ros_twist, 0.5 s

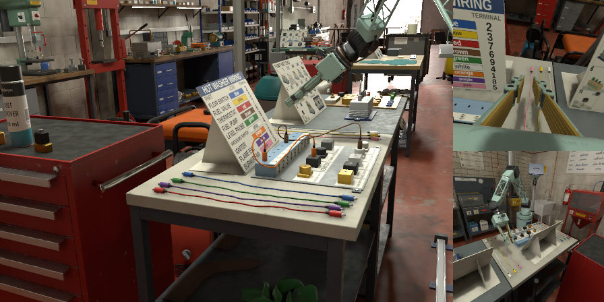R 721 -718 1003, 76 1 -65, 1 -100 -1, 26. Base. Camera 231 980 1315, 40 -87 -28, -91 -41 -3

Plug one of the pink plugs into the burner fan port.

twist: {linear: {x: 0.125, y: -0.018, z: -0.080}, angular: {x: -0.01, y: -0.04, z: 0.01}}
gripper: {position: 0.026}
cmd_vel: {linear: {x: 0.000, y: 0.000}, angular: {z: 0.000}}
